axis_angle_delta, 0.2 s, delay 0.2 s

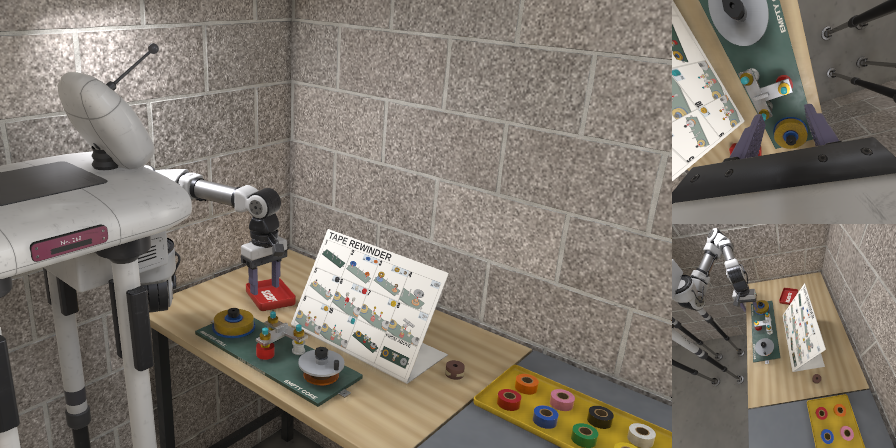R 542 -58 223, 0 0 -100, -100 8 0, 56. Base. Camera -472 -1221 996, 69 63 -36, 68 -73 3

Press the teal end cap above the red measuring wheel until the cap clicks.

position: 0.0 0.0 0.0; rotation: 0.39 0.92 0.11 0.2; gripper: 8.0
